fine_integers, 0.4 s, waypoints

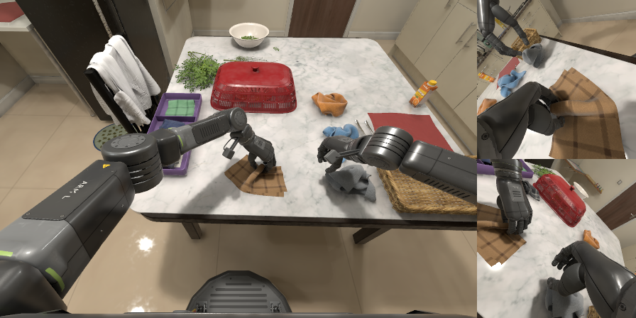R 451 -269 115, -1 0 -100, 98 20 -1, 25, tips 15 27 124, 21 67 126, 4 67 125, -13 68 122, -28 70 110. L 507 -78 16, 4 0 -100, 26 97 1, 19, tips 15 -31 124, 21 -65 125, 4 -65 125, -13 -61 122, -28 -63 109. Base. Head 0 52. Camera 79 -3 642, 60 0 -80, 0 -100 0
45059,-26873,11473,-19842,-24322,86,2533,1514,2670,12435,2081,6685,12584,385,6722,12543,-1261,6760,12193,-2766,6972,10957,50659,-7798,1566,4025,30795,68,1888,1518,-3137,12421,2064,-6513,12503,388,-6538,12534,-1277,-6073,12182,-2754,-6296,10931,0,0,0,8,9063

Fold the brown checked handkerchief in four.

45026,-26889,11491,-19848,-24325,80,2490,1490,2638,12455,2104,6640,12578,388,6748,12542,-1257,6710,12188,-2759,6931,10959,47653,-6233,2081,8628,27520,1752,2921,1518,-2537,12421,2067,-6931,12505,386,-6951,12533,-1279,-6934,12183,-2756,-7161,10933,11,6,0,-15,9043
